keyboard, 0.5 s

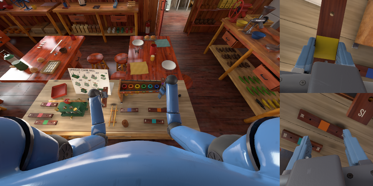R 200 706 428, -6 100 7, 83 1 56, 61. L -336 764 452, -5 90 44, 99 0 11, 41. Base. Head 0 57. Camera 1744, 0 84 54, 100 0 0

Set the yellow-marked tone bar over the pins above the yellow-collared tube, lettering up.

R> a22 f59 s65 i2 q20 j2 L> d87 r57 w36 e2 x10
